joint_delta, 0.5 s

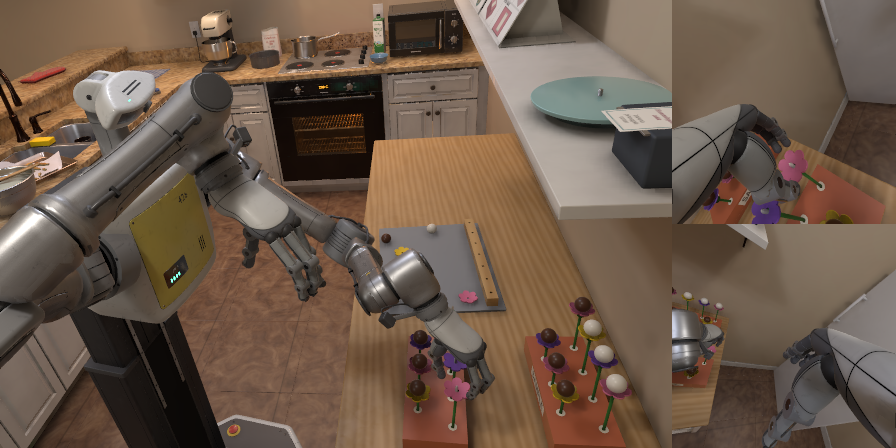R joints 111 76 -64 120 -88 103 -95, 465 -200 1348, 0 0 -100, 95 -32 0, 104, tips 9 -10 133, 25 112 135, 7 113 135, -11 113 131. L joints 53 13 -46 90 25 -83 41, 703 -52 995, 0 0 -100, -93 37 0, 50, tips 13 -16 134, 26 -82 136, 6 -82 135, -11 -45 64. Torso joints 799. Base. Camera 754 -713 1776, -31 79 -53, 95 30 -11

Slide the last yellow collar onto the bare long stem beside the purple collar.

R501499500500500501501500t500500500i500500500 L475559543610531436487508t500502500i500495500m500495500r500501506 B500500500
